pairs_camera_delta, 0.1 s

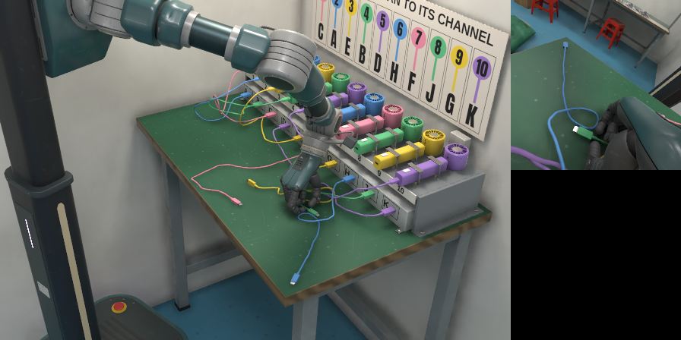R 124 98 1480, 17 89 43, -77 39 -50, 4, tips 17 34 106, 18 61 108, 6 43 74, -10 40 66, -21 39 59. Base. Camera 892, 0 -83 -55

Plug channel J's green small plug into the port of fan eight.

position x=+1 y=+3 z=+1 rotation rx=+0.1 ry=+0.1 rz=-0.3 grip=-4 thumb thumb_x=+0 thumb_y=+4 thumb_z=+1 index index_x=+0 index_y=-5 index_z=+0 middle middle_x=+0 middle_y=+0 middle_z=+1 ring ring_x=+0 ring_y=+0 ring_z=+0 little little_x=+0 little_y=+0 little_z=+0 | base forward=+0 left=+0 turn_left=+0.0
